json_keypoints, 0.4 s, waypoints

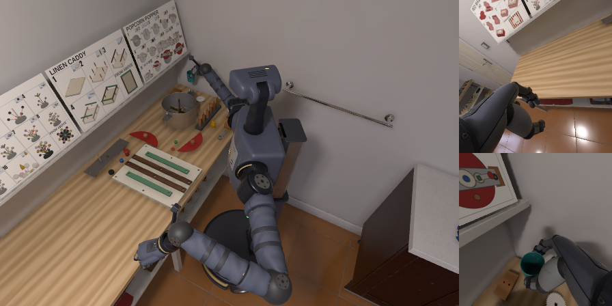R 291 -833 1030, 58 -28 -76, -37 -93 6, 46, tips 15 15 125, 24 75 125, 7 75 125, -10 43 56, -22 42 51. L 431 399 1123, 0 0 -100, -100 0 0, 33, tips 14 -23 124, 23 -70 125, 6 -71 125, -10 -40 66, -22 -39 60. Base. Camera 274 784 2090, -12 -65 -75, -99 10 7
{"right": {"points": [221.4, -799.2, 1121.6, 303.5, -802.1, 1028.1, 279.5, -863.0, 1032.0], "thumb": [15.0, 14.6, 124.7], "index": [23.6, 75.1, 125.5], "middle": [6.8, 75.1, 125.5], "ring": [-10.0, 43.2, 55.5], "little": [-21.9, 41.8, 50.7]}, "left": {"points": [430.9, 398.6, 1243.4, 404.3, 399.0, 1123.5, 456.8, 399.0, 1123.4], "thumb": [14.5, -22.8, 124.0], "index": [23.4, -69.8, 125.2], "middle": [6.3, -70.8, 125.2], "ring": [-9.8, -40.0, 65.9], "little": [-21.6, -38.7, 59.5]}, "base": [0.0, 0.0, 0.000]}

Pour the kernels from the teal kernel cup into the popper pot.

{"right": {"points": [221.3, -815.4, 1047.3, 296.8, -839.3, 953.7, 270.6, -882.3, 957.1], "thumb": [16.4, 33.6, 121.7], "index": [22.7, 67.6, 124.0], "middle": [6.0, 65.0, 122.3], "ring": [-10.1, 43.5, 55.4], "little": [-21.5, 41.8, 50.7]}, "left": {"points": [431.1, 398.5, 1243.4, 404.3, 398.9, 1123.5, 457.0, 398.9, 1123.3], "thumb": [14.5, -22.2, 124.0], "index": [23.4, -69.9, 125.2], "ring": [-9.8, -39.9, 65.8], "little": [-21.4, -38.7, 59.6]}}
